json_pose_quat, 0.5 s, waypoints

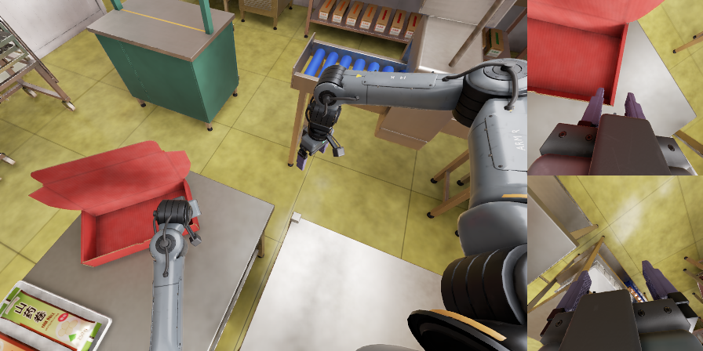R 442 -471 1008, 0 0 -100, 0 -100 0, 94. L 595 -54 930, 39 -15 -91, -35 -94 0, 40. Base. Head -42 60. Camera 210 -45 1667, 37 -34 -86, -67 -74 0
{"right": {"position": [0.442, -0.471, 1.008], "rotation": [0.000, 1.000, 0.000, 0.000], "gripper": 0.094}, "left": {"position": [0.595, -0.054, 0.930], "rotation": [0.039, 0.961, -0.175, 0.211], "gripper": 0.040}, "base": [0.000, 0.000, 0.000], "head": [-0.734, 1.042]}

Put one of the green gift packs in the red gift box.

{"right": {"position": [0.442, -0.472, 1.008]}, "left": {"position": [0.622, -0.066, 0.870], "rotation": [0.039, 0.961, -0.177, 0.210]}}
